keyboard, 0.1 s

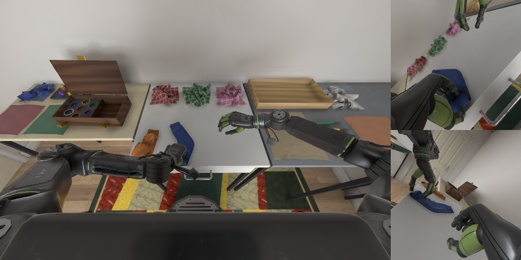R 137 510 351, -48 87 11, -85 -49 21, 24, tips 15 27 124, 21 66 125, 4 67 125, -13 67 122, -27 68 110. L -66 561 225, 0 100 3, -24 3 -97, 32, tips 15 -23 124, 21 -70 125, 4 -71 125, -13 -71 122, -27 -73 109. Base. Head 0 55. Camera 1361, 0 82 57, 100 0 0

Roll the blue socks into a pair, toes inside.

R> x1 L> a1 f2 s6 i3 l1 index 0 0 1
